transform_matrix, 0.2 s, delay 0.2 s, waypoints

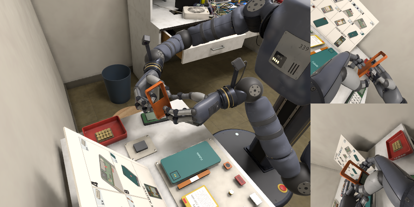R 575 -9 944, -18 98 7, 95 19 -26, 49, tips 15 15 124, 23 79 125, 6 79 125, -10 42 56, -22 42 51. L 536 1 926, 67 -70 -25, -70 -70 10, 39, tips 15 -20 124, 24 -74 125, 7 -74 125, -10 -41 65, -21 -39 58. Base. Camera 732 374 1328, -26 -67 -69, -93 35 1
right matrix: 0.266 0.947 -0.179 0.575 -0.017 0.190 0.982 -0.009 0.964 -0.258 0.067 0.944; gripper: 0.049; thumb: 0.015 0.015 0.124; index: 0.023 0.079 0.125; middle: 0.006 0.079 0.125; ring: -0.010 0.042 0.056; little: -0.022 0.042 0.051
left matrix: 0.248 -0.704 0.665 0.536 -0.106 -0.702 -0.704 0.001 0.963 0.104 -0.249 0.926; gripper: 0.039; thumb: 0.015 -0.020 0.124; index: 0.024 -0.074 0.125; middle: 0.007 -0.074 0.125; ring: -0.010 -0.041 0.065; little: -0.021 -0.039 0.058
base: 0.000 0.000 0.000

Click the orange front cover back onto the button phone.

right gripper: 0.035; thumb: 0.016 0.030 0.122; index: 0.023 0.072 0.124; middle: 0.006 0.071 0.123; ring: -0.010 0.041 0.057
left matrix: 0.249 -0.704 0.665 0.536 -0.106 -0.702 -0.704 0.002 0.963 0.104 -0.249 0.926; index: 0.023 -0.074 0.125; middle: 0.007 -0.073 0.125; ring: -0.010 -0.041 0.066; little: -0.021 -0.039 0.059
